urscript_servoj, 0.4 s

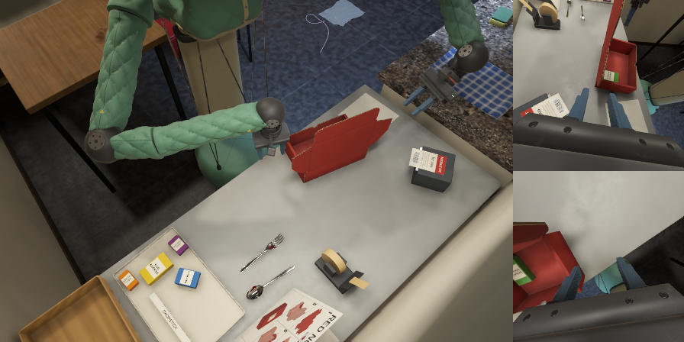R joints 51 44 -65 119 63 -99 86, 640 -149 134, 1 0 -100, -32 -95 0, 64. L joints 74 56 -82 91 124 -69 -75, 805 280 236, -13 -70 -71, -99 16 2, 35. Torso joints 831. Base. Camera 1205 -505 1151, -45 23 -86, 54 84 -5
servoj([0.8950, 0.7674, -1.1396, 2.0763, 1.1075, -1.7197, 1.4928]) # right
rq_move(106) # right
servoj([1.2831, 0.9828, -1.4225, 1.5850, 2.1673, -1.2079, -1.3070]) # left
rq_move(175) # left
set_torso([0.831])
set_base([0.000, 0.000, 0.0000])

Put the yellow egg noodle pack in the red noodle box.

servoj([0.8386, 0.9649, -1.0613, 2.0654, 1.1612, -1.6390, 1.5252]) # right
servoj([1.2829, 0.9818, -1.4223, 1.5817, 2.1687, -1.2100, -1.3093]) # left
set_base([0.000, 0.000, -0.0003])
